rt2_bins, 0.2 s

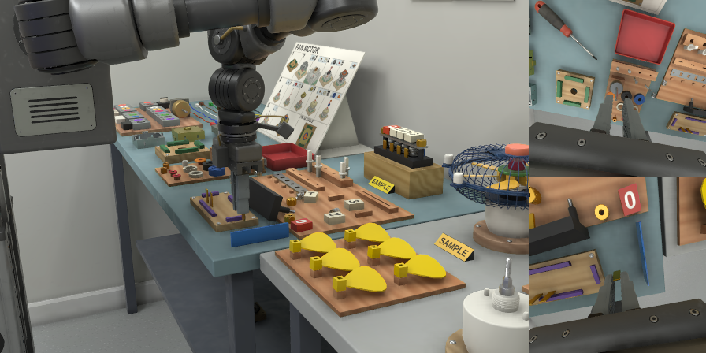R 339 -134 907, -1 0 -100, 7 -100 0, 11. L 450 350 1074, 0 0 -100, 8 -100 0, 17. Base. Camera 69 -1175 1274, 28 92 -28, 95 -30 -3

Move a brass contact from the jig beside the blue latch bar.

0 128 128 123 128 128 128 255 128 128 128 128 128 128 216 128 128 128
